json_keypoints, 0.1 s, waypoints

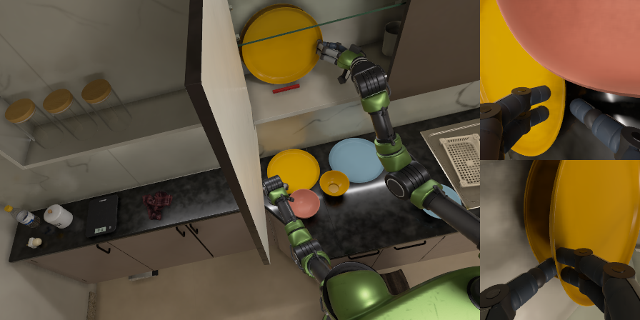R 843 102 746, 79 61 5, -59 75 31, 0, tips 0 -9 145, 12 4 145, -12 7 146. L 700 306 26, 52 -33 -78, -66 43 -62, 20, tips 0 19 145, 12 -18 146, -12 -18 147. Base. Camera -32 356 1474, 56 8 -83, -12 -98 -18
{"right": {"points": [747.8, 29.5, 740.3, 848.9, 94.7, 742.7, 837.2, 109.6, 749.0], "thumb": [0.0, -8.8, 144.7], "index": [11.5, 3.7, 145.1], "middle": [-11.5, 7.4, 146.3]}, "left": {"points": [637.3, 346.1, 119.8, 687.1, 314.7, 13.4, 713.0, 297.7, 37.9], "thumb": [0.0, 18.8, 145.2], "index": [11.5, -17.7, 146.4], "middle": [-11.5, -17.9, 146.6]}, "base": [0.0, 0.0, 0.000]}

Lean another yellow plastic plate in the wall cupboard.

{"right": {"points": [749.1, 29.5, 727.5, 850.2, 94.9, 730.1, 837.9, 110.4, 736.7], "thumb": [0.0, 11.0, 135.0], "index": [11.5, -11.0, 137.4], "middle": [-11.5, -19.2, 129.3]}, "left": {"points": [636.2, 347.4, 119.2, 686.9, 315.1, 13.5, 712.7, 298.3, 38.4], "thumb": [0.0, 19.2, 145.3], "index": [11.5, -17.9, 146.3], "middle": [-11.5, -18.3, 146.6]}, "base": [0.2, -0.4, 0.000]}
